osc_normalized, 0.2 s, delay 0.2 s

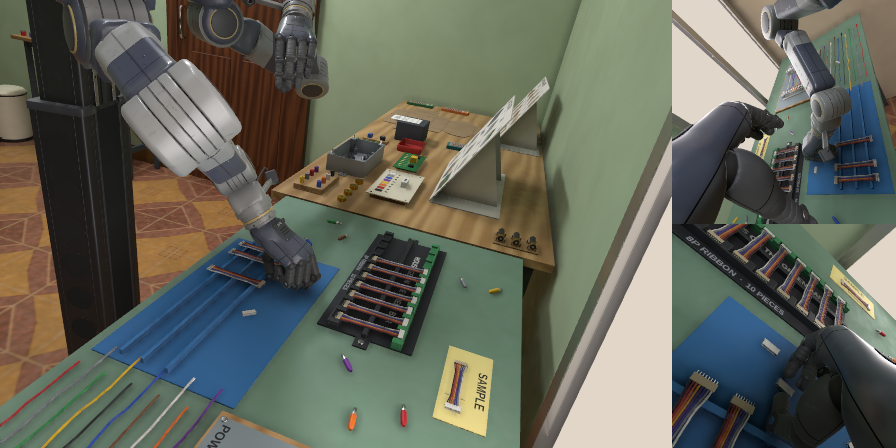R 370 -178 -2, 2 0 -100, 98 -20 2, 8, tips 17 31 106, 18 63 107, 6 43 75, -10 40 66, -22 39 60. L 288 23 318, 5 -25 -97, -18 95 -26, 96, tips 15 12 123, 21 -106 124, 4 -106 125, -13 -107 122, -28 -104 102. Base. Camera 489 -893 490, -6 90 -44, 98 13 12

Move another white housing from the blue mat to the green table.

[0.000, 0.000, 0.000, 0.000, 0.000, 0.000, 0.99, 0.000, 0.000, 0.000, 0.008, -0.020, 0.001, 0.000, 0.000, 0.000, 0.000, 0.000, 0.000, 0.000, 0.000, 0.000, 0.000, 0.000, 0.000, 0.000, 0.000, 0.000, -1.00, 0.000, 0.000, 0.000, 0.000, 0.000, 0.000, 0.000, 0.000, 0.000, 0.000, 0.000, 0.000, 0.000, 0.000, 0.000, 0.000, 0.000, 0.000]
